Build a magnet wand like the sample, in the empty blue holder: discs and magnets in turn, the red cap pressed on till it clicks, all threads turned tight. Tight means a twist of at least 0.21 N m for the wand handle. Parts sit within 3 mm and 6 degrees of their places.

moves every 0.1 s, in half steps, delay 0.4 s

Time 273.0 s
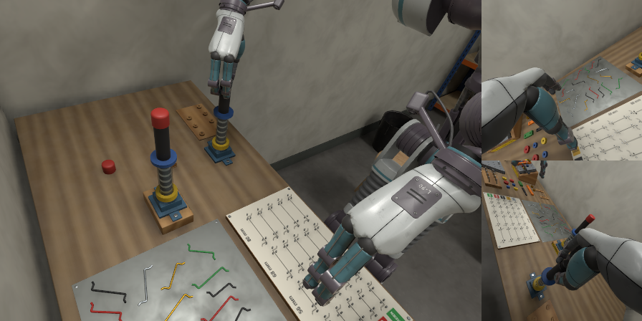C543 R500604426500600500472500404022t522537653i534580654m509578654e550556555 L550597305500600500583500556119t521513652i530370654m506370654e661585260

R500500500500454500500t499493500i500506500m500510500
R501502498500454500500t499495500i500504500m500506500
R499500498500452500500
R500502500501442498500
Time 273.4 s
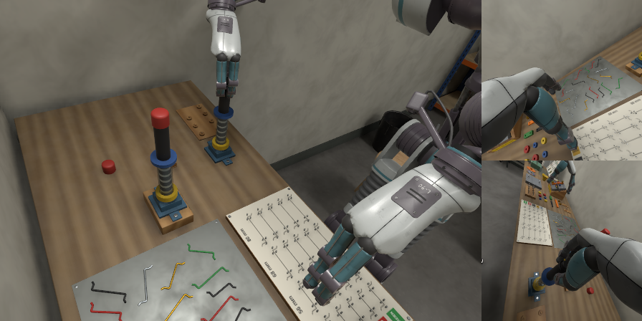C543 R500604425500600500508500400025t522535653i534582654m509579654e543536552 L550597305500600500583500556119t521513652i530370654m506370654e661585260

R500502500501424498500
R501500498500410500500
R501500496502398501500
R501500496502390501500
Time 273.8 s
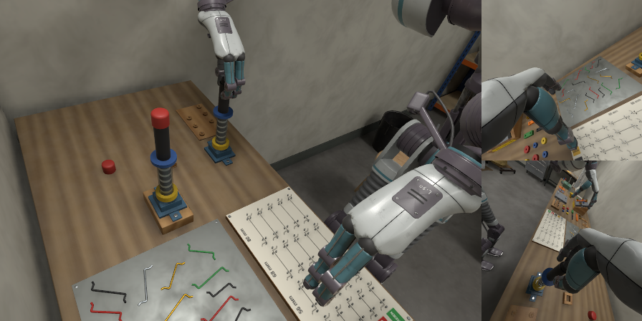C543 R500603425499600500541500409038t521529653i534587655m509588654e535517543 L550597305500600500583500556119t521513652i530370654m506370654e660585260

R501500496502386499500
R500500500502386501500e453460384
R500500500504384501500
R502498501503384503500
